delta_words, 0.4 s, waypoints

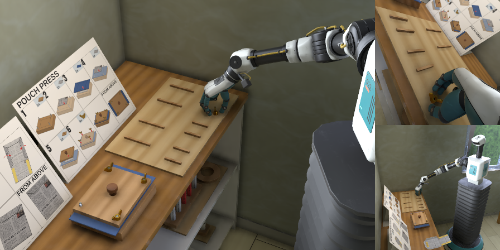R 83 1198 1538, 0 100 0, -99 0 -11, 28, tips 15 25 124, 24 68 125, 6 68 125, -10 40 66, -22 39 59. Base. Camera 2001, -1 63 77, 100 1 0

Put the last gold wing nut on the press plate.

R down 1 tipaway 0 close 12t500506500i500493500m500493500r500500500l501500500 B500500500
